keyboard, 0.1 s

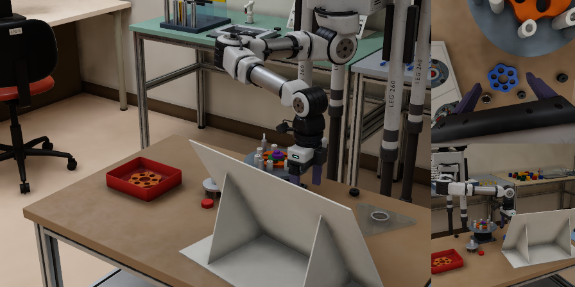R 209 736 1399, 0 100 1, 60 -1 80, 96. Base. Camera 1591, -1 40 92, 100 1 0

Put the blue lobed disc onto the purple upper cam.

> f9 s1 x1
